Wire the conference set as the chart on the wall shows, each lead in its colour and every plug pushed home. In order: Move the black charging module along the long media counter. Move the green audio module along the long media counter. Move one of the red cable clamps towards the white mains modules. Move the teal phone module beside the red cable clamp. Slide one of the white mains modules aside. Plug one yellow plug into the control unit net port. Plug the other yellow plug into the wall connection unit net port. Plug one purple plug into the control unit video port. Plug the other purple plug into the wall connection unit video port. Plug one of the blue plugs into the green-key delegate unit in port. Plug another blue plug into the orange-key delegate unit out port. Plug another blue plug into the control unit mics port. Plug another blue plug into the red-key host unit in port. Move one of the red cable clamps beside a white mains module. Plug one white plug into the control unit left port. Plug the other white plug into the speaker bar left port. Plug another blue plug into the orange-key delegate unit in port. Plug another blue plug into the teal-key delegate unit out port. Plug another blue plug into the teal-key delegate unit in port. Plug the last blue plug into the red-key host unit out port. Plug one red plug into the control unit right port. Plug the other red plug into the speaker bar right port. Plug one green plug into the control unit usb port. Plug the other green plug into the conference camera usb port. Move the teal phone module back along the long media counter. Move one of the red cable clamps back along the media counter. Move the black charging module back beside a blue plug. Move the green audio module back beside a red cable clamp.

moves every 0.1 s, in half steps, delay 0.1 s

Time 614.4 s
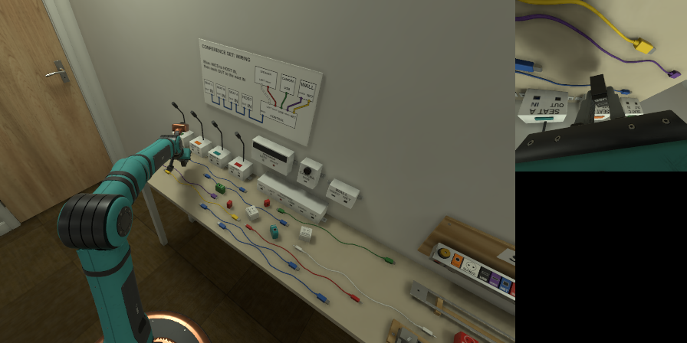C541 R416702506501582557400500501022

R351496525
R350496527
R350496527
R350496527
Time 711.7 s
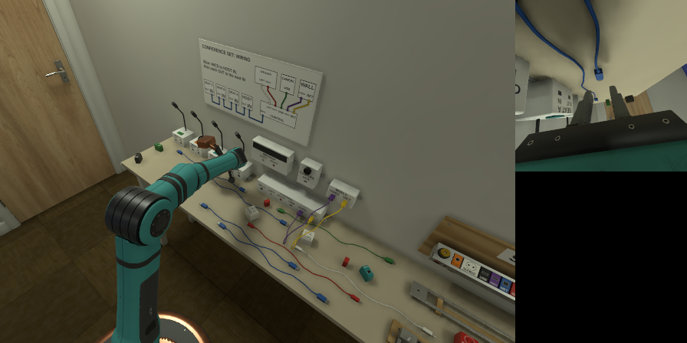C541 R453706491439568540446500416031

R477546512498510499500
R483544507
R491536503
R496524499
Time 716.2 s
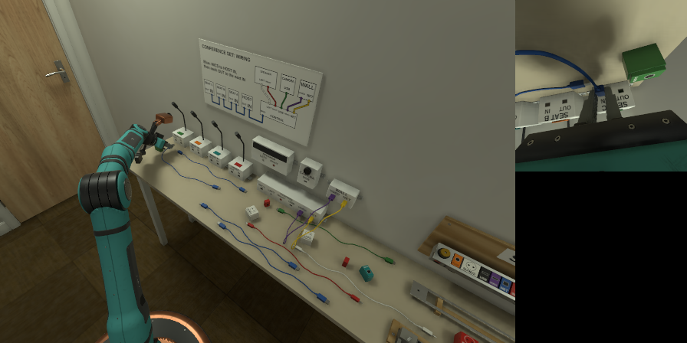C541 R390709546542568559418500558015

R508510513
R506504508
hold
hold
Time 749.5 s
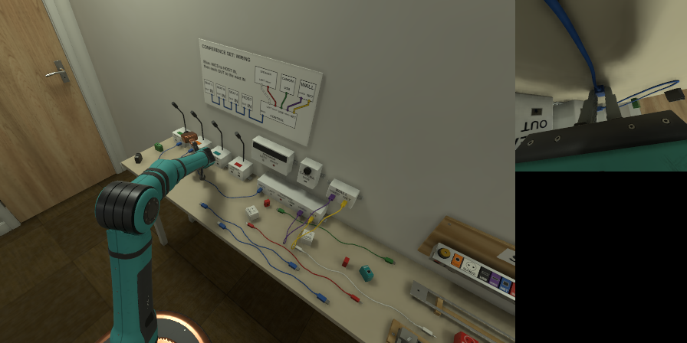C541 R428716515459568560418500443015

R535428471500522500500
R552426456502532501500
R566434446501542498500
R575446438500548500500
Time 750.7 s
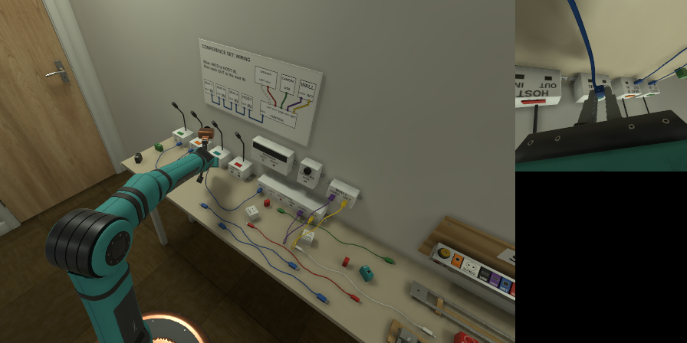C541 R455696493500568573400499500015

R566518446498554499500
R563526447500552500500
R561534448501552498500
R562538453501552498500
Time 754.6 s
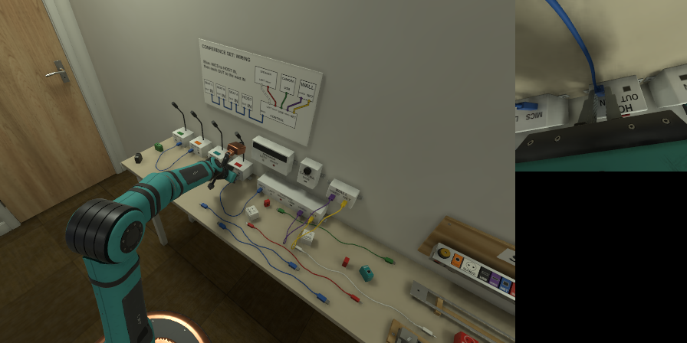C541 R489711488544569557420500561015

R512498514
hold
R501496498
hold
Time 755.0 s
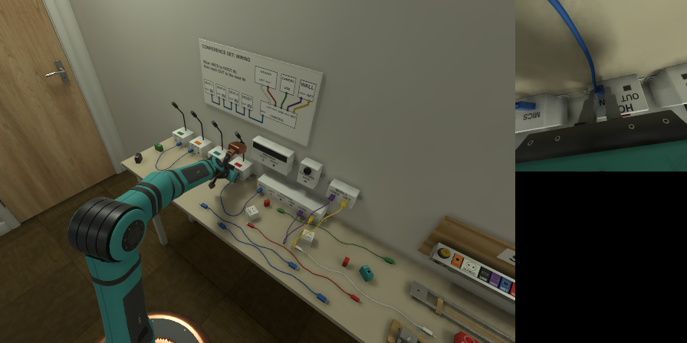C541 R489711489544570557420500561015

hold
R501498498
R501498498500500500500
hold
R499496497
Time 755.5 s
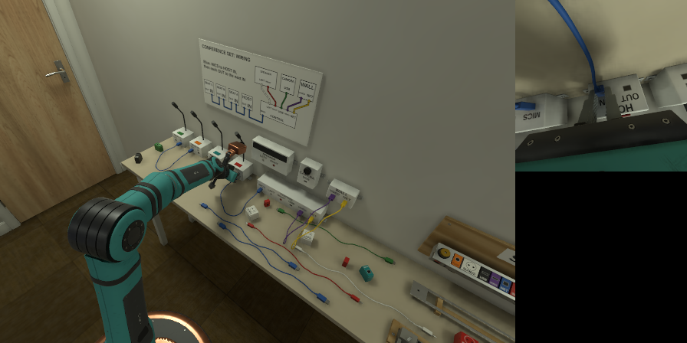C541 R489711489544569558420500560015

hold
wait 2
R501496498500500500515
hold
hold
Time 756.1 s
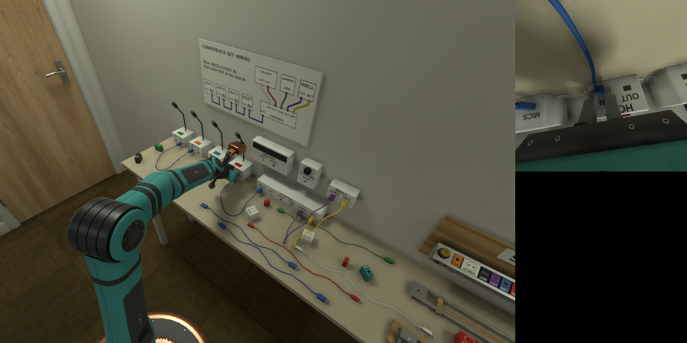C541 R489711489544569557420500560018

hold
R499496496
R493490489
R488480479
R482466458501502498500
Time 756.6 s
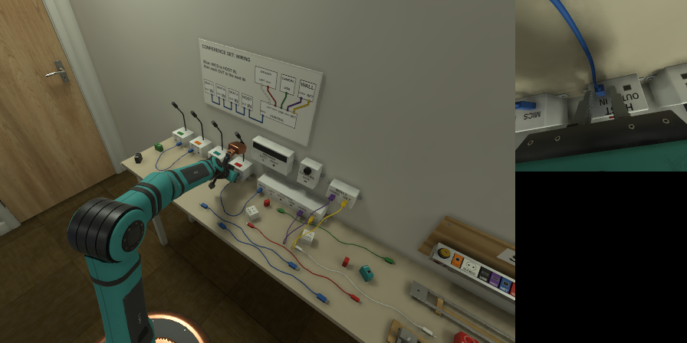C541 R489710488544569557420500560030

R481456435501506498500
R494458408501512498500
R510466385500520500500
R539480374500526500500
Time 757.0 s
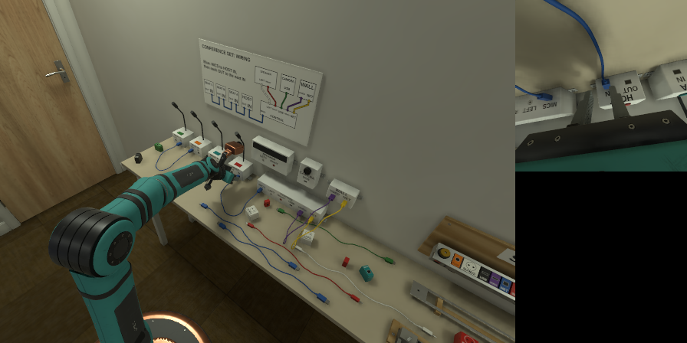C541 R487705479546569556422501563030

R562488373500532500504
R584490382500534500500
R600490392500538500500
R612492408501538498500
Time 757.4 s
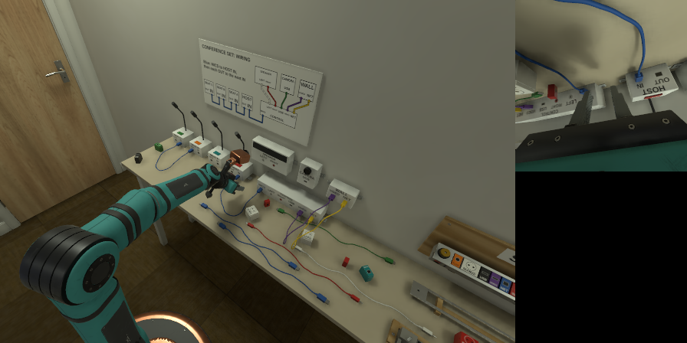C541 R496703460554569549433500574034

R622492422501538498500
R620492442501534498500
R612492460501528498500
R588494476501522498500
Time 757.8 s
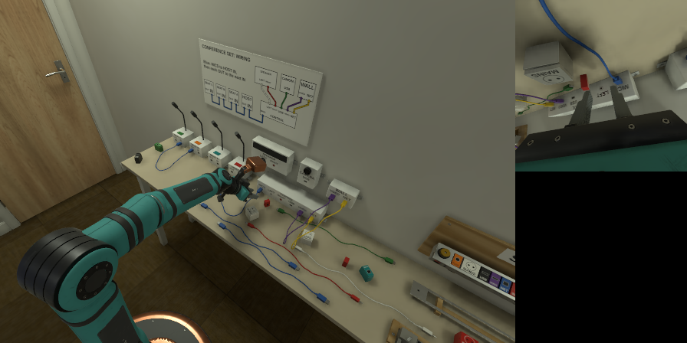C541 R513702449562568538448500585034

R563496487
R539496491498510499500
R522494497
R511496497
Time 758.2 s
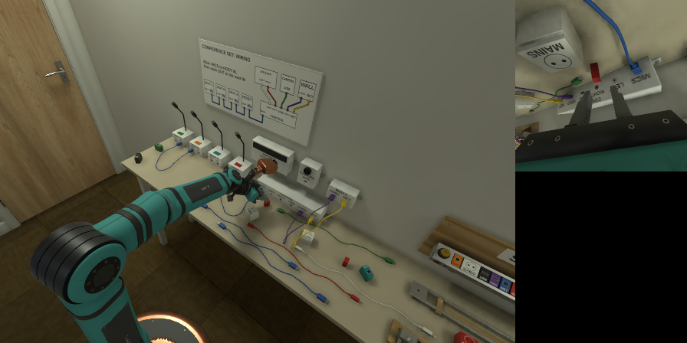C541 R523702447565568533455500589034

R507498498
hold
hold
hold
R511510499503506499500
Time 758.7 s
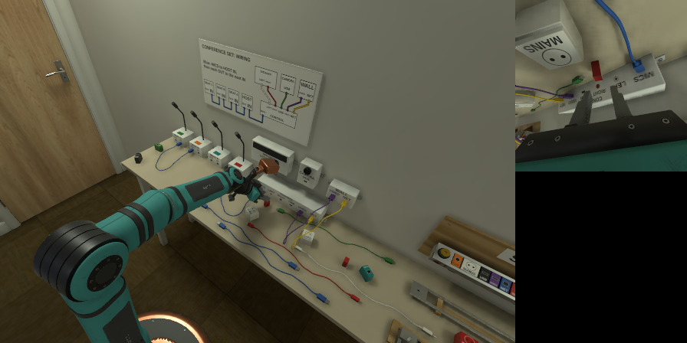C541 R525702447566568532456501590034

R518524502503510499500
R524542504502512501500
R522552503502510501500
R514548502
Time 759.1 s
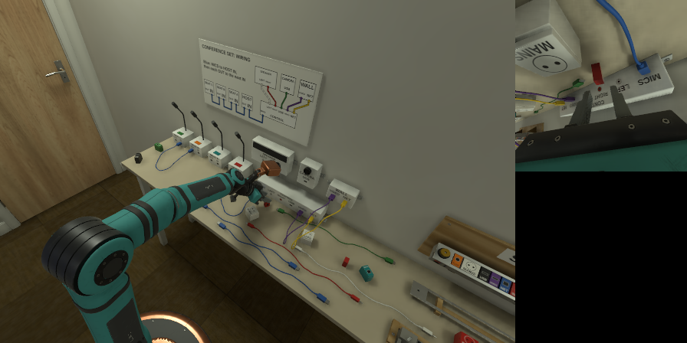C541 R527706447567568530460500592034

R506540500
R503526499
hold
R501508498
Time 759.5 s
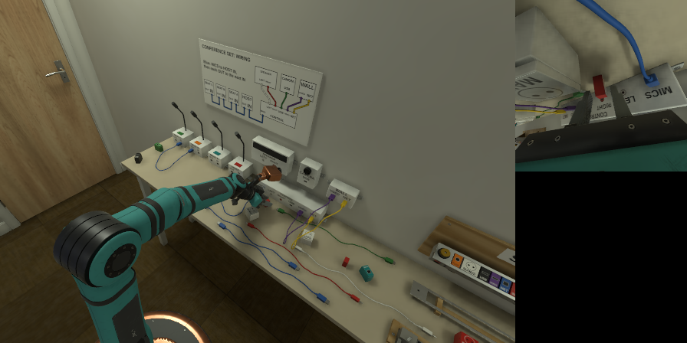C541 R528712448568568529462499592034

hold
hold
R499498497500500500466
hold
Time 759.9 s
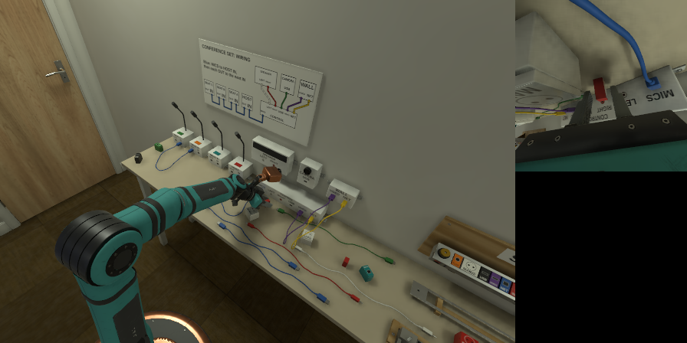C541 R528713448568568529462499592034

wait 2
R499494497
R499482496500496500500
R497470491500492500500
R494468481500482500500
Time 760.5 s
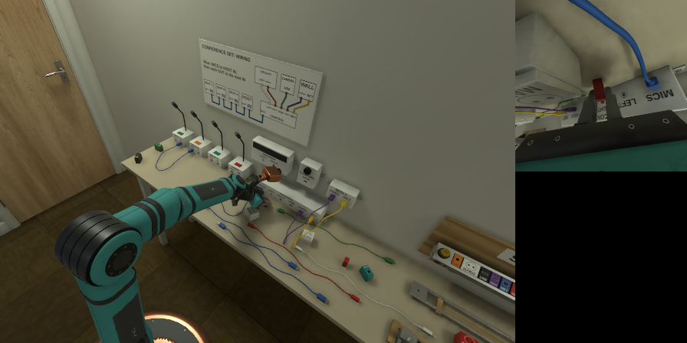C541 R528713448568568529461500592015

R488476471500472500500
R486490464501464498500
R486502464501464498500
R490508472503472499500
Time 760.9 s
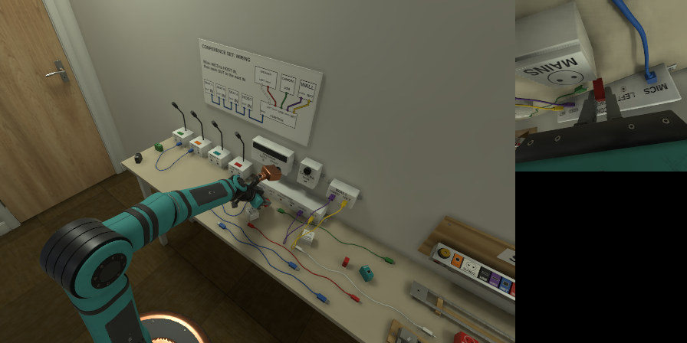C541 R527709444564568536451500587015

R493514483502482501500
R497516491
R497514495499496502500
R499510497
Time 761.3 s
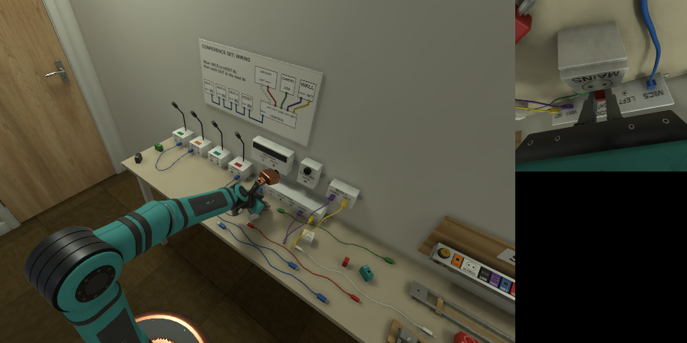C541 R526711441559568544440499580015

hold
R499502497
hold
hold
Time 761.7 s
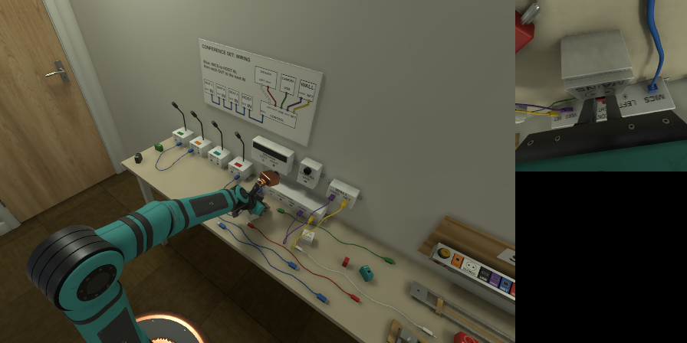C541 R526713441558568544440500580015

hold
R499498497500500500515
hold
hold
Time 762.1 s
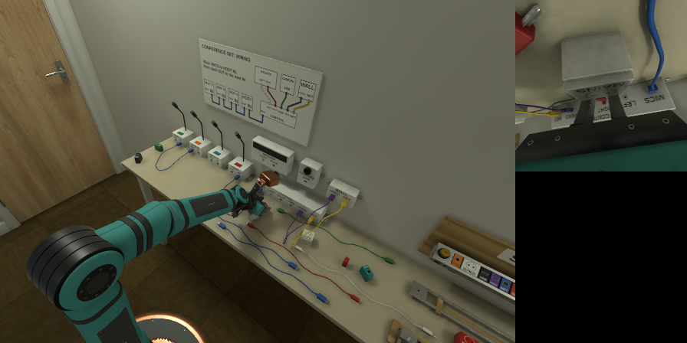C541 R526713441558568544440500580030

hold
R499494497
R495480496
R493460489
R495434475501504498500
R506414456501506498500
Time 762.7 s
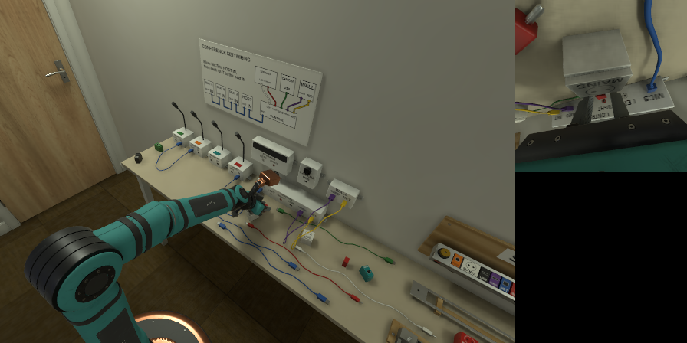C541 R525711440558568544440500580030

R525410428500514500500
R546416403500518500500
R563426384500524500500
R572432376500526500497
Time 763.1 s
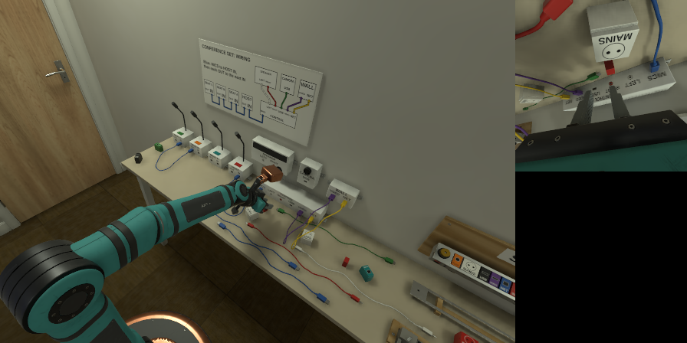C541 R528699432561568541444500583030

R577434373500528500500
R581438373498528499500
R585446374498530499500
R591454374498530499500
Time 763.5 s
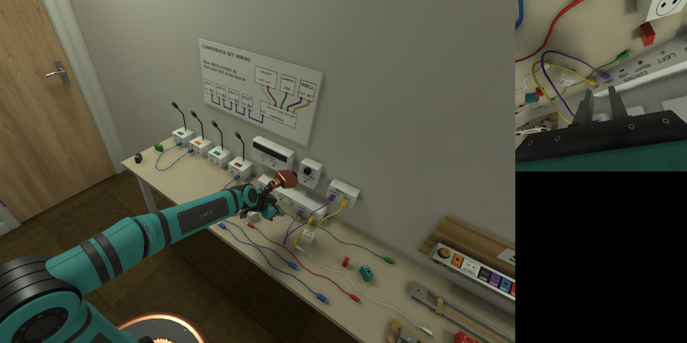C541 R539689414565568533455499590027

R597464376501532498500
R603472378499532497500
R608482381499532497500
R612490383498532499500
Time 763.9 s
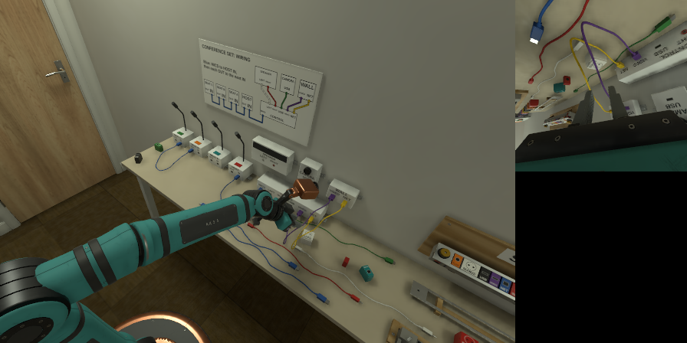C541 R553683395570568523470499595027

R615496386498532499500
R617496386498534499500
R615498386499534497500
R615498386499534497500
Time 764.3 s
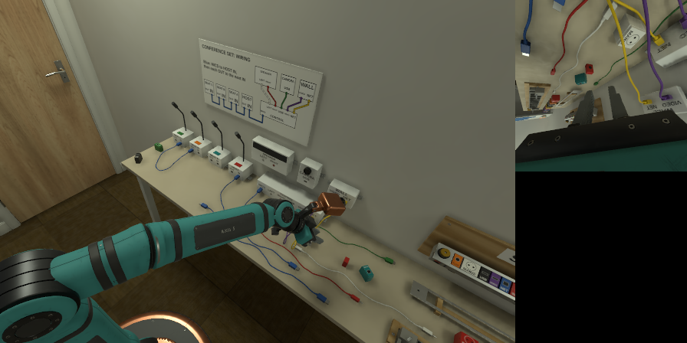C541 R570682378572568511486499599027

R615500386499532497500
R614500388498532499500
R616502388498532499500
R617504391500532500500
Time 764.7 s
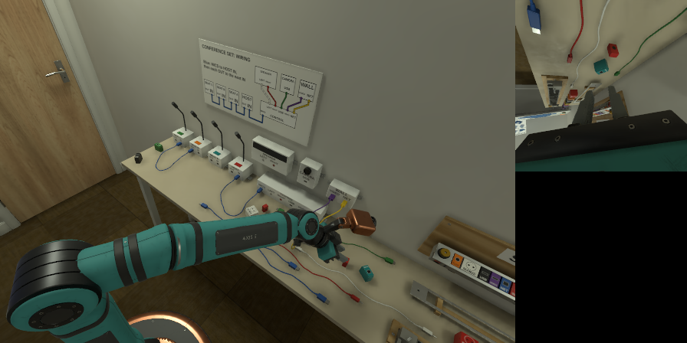C541 R588682361573568499502499600027

R619510393501532498500
R621518398499532497500
R623528405499532497500
R623538414498532499500
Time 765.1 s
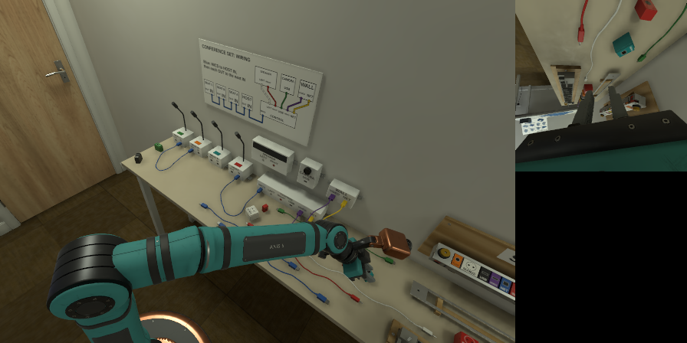C541 R608684344572568486520499598027

R625548420498532499500
R625556427498530499500
R625560431498530499500
R622562434499528497500
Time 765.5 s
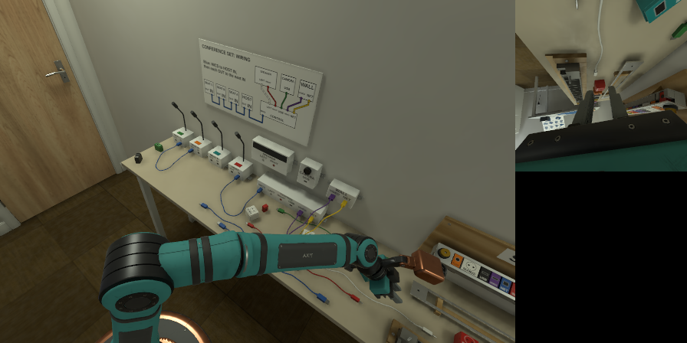C541 R625690333568569476534499594027

R611560441499526497500
R594558450499522497500
R566548465
R540536479498510499500
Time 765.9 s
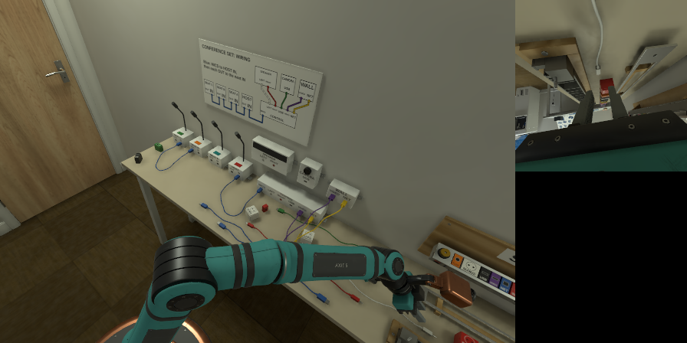C541 R642700324564568466547499588027

R520520490
R508512494
R503506497
hold
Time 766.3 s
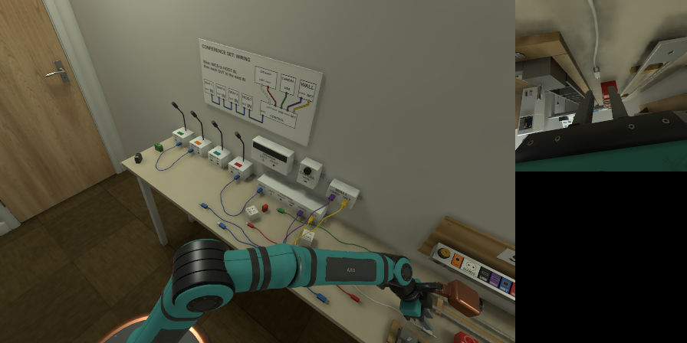C541 R648705321563568463551500586027

hold
R498498499
R498498499
hold
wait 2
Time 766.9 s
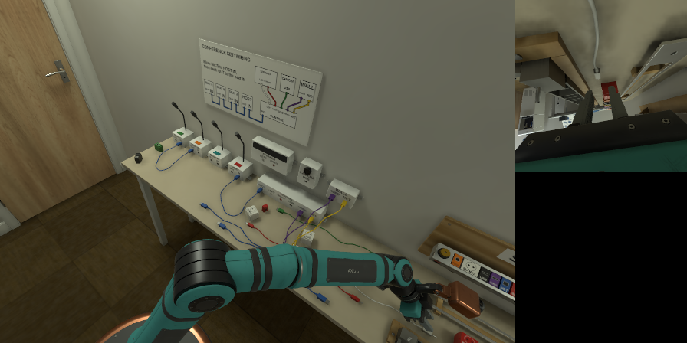C541 R648705321563568463551500586027

hold
R495496503
hold
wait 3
R501506496500506500494
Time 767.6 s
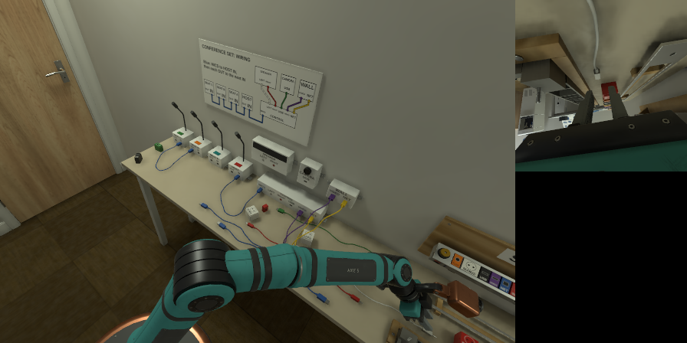C541 R648705321563568463551500586027

R507516492500510500500
R513534485500516500500
R518546485501520498500
R513546485501516498500
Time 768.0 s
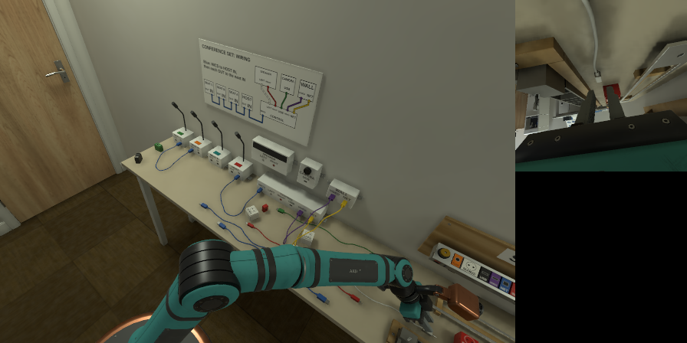C541 R649709320561568460555500583021

R507538492
R501526496
R498512499500502500500
R498504499
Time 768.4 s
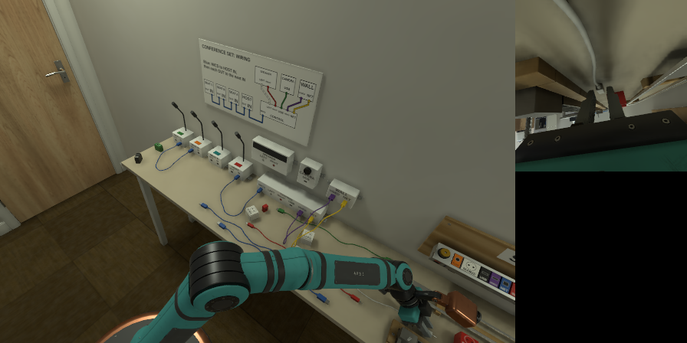C541 R651715318559568456560500580021

hold
hold
R498498499500500500479
hold
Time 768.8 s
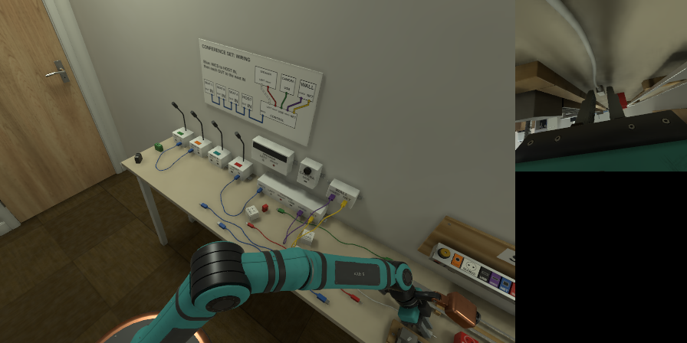C541 R651716318558568456560500580020

hold
hold
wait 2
R497480501
R497462501
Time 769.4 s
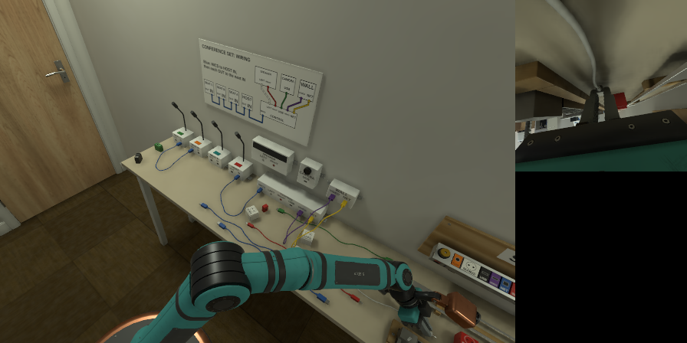C541 R651716318559568456560500580011

R497432501
R495408503
R490384505
R484366512
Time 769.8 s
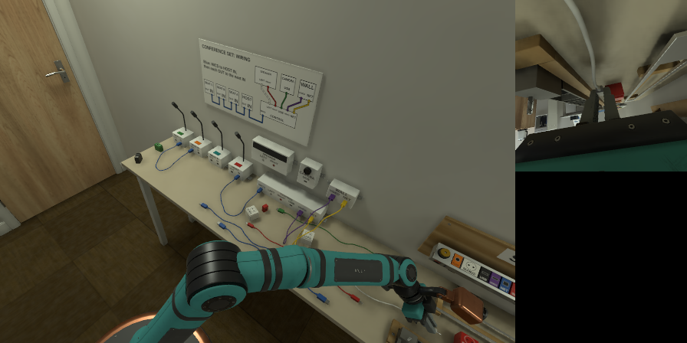C541 R651707318558568456560500580011

R475354517500498500500
R470346522
R465344522
R465346524500498500500
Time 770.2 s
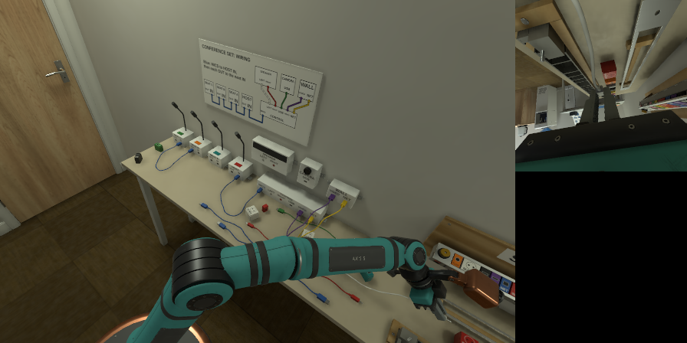C541 R647683321559568457560500580011

R465344524
R465346524500496500500
R464344522
R463344524
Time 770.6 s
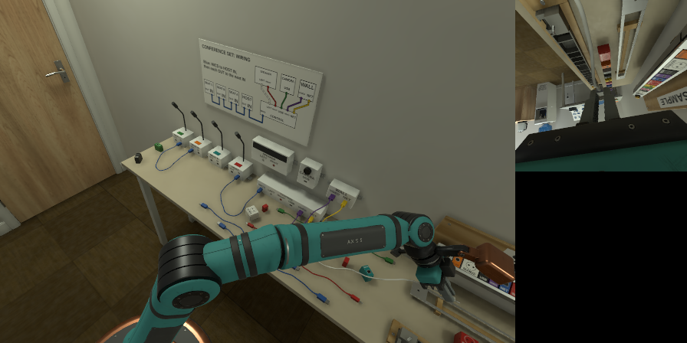C541 R643662325559568457559500581011

R465344524
R465346524498498499500
R465344524
R463344524498496499500
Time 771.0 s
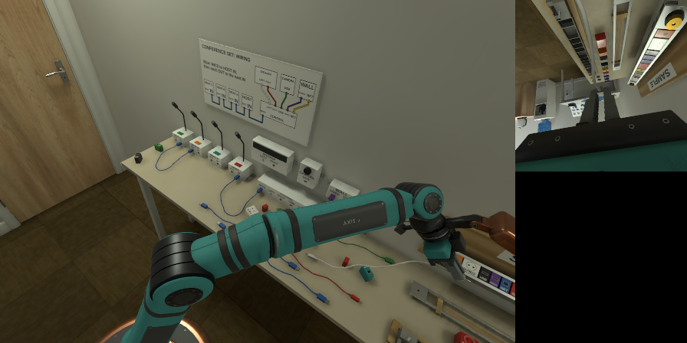C541 R638639328559568458558500582011

R463344524
R463346524501496498500
R458348526501496498500
R453350529501494498500
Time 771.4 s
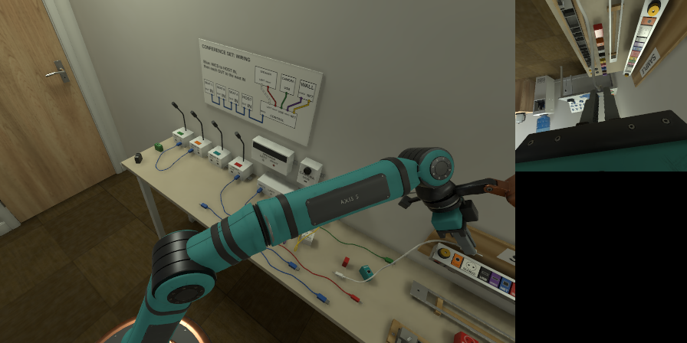C541 R633616332560568459556500583011

R437358532500492500500
R423370538500488500500
R402390544500482500500
R383408548500478500500
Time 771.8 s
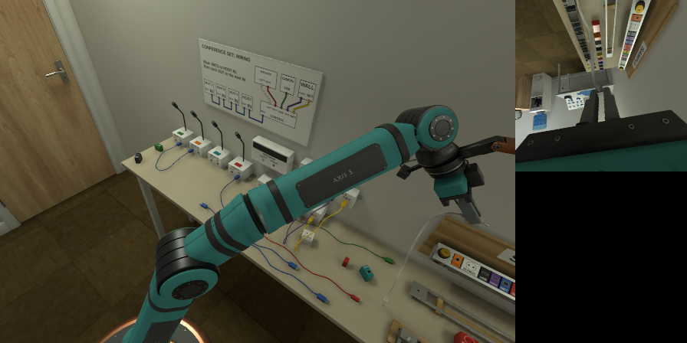C541 R624595337562568462552500585011

R370430552500474500500
R358450555500472500500
R354466556500470500500
R352476555502470501500
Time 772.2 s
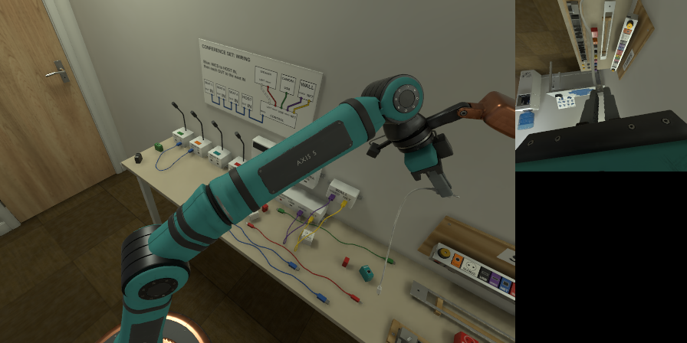C541 R605585345567568470541501591011

R352480555502470501500
R351482557502470501500
R352484561502470501500
R354486566502472501500
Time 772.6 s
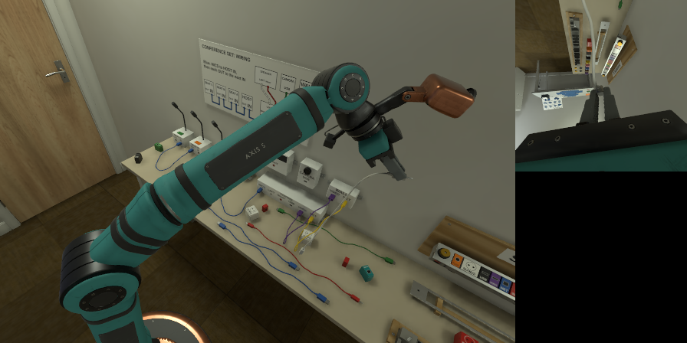C541 R583582353571568481526501597011

R358488574502474501500
R364492582502478501500
R368494590501480503500
R372498597501484503500
